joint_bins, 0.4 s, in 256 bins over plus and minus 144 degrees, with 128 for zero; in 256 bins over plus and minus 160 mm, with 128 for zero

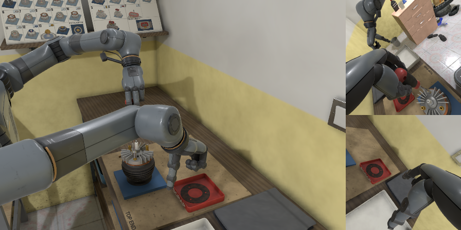R joints 108 114 -107 129 94 -46 16, 517 -339 284, 0 1 -100, 94 35 0, 71, tips 17 -13 122, 29 105 124, 6 43 74, -13 40 66. L joints 92 57 -62 105 126 -70 -33, 489 -12 350, -1 1 -100, 19 98 1, 28, tips 17 -25 123, 26 -73 125, 6 -66 123, -13 -42 56. Torso joints 719. Base. Camera 223 -862 738, 40 81 -43, 89 -45 -2

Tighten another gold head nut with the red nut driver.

128 128 128 128 128 128 128 188 128 128 128 128 128 128 128 128 128 128 128 128 139 137 114 144 104 141 180 106 128 132 128 128 126 128 128 123 129 128 129 133 128 128 128 128
